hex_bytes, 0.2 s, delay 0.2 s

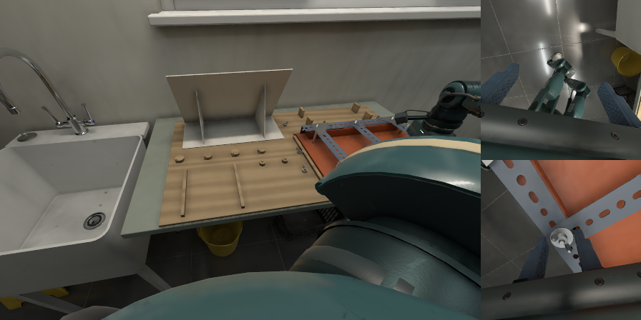R 510 390 412, 1 100 0, 17 0 99, 37. L -441 192 -119, 0 100 1, 22 -1 98, 110. Base. Head -39 43. Camera 481, 0 68 73, 100 0 0

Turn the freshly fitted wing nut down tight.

8008008008028037F2FFF800800800800800800000800800800800800
